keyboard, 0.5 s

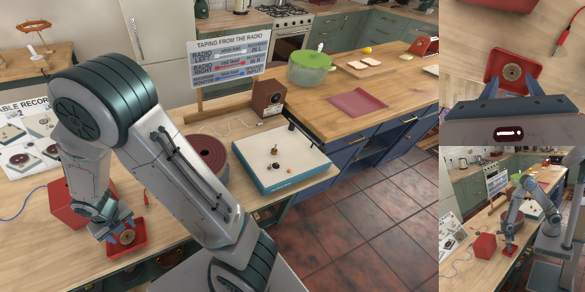R -317 674 246, 0 100 0, 66 0 75, 59. Base. Camera 734, 0 73 68, 100 0 0

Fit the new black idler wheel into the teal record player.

> a13 r98 w47 z9
